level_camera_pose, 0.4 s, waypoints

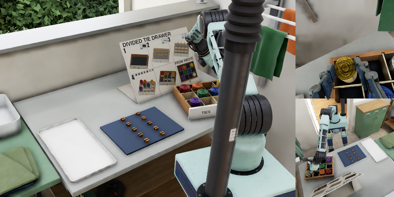R 372 713 1423, 57 79 24, 39 0 -92, 45. Base. Camera 816, 1 51 86, 100 -1 0
R593678606557579524539500408045 B500500500

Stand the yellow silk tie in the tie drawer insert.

R593684606557579525539500408042
